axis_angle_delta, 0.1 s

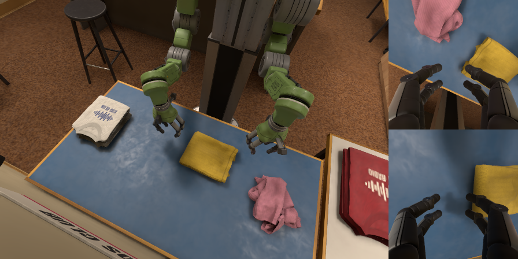R 483 -73 910, -1 18 -98, -3 98 18, 49, tips 19 -32 147, 18 32 147, -18 33 147, -18 -32 147. L 443 283 986, 1 0 -100, 49 -87 0, 44, tips 18 30 147, 18 -30 147, -18 -30 147, -18 30 147. Base. Camera 858 158 1615, -50 -17 -85, -41 91 6

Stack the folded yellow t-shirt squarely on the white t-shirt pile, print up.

right position: 0.1 3.2 -1.3; rotation: 0.70 -0.01 -0.71 2.2; gripper: 4.9; thumb: 0.0 -0.1 0.0; index: 0.0 0.0 0.0; middle: 0.0 0.0 0.0; ring: 0.0 0.0 0.0
left position: 0.0 0.0 0.0; gripper: 4.4; thumb: 0.0 0.0 0.0; index: 0.0 0.0 0.0; middle: 0.0 0.0 0.0; ring: 0.0 0.0 0.0
base: 0.0 0.0 0.0
